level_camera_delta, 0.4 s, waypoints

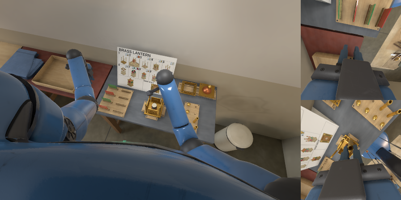R 97 700 379, 16 98 14, 51 4 -86, 17. L -404 763 530, -1 100 0, -26 0 -97, 22. Base. Camera 940, 0 89 45, 100 0 0

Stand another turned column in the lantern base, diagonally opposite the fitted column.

R358471473502501495483 L500500500 B500500500
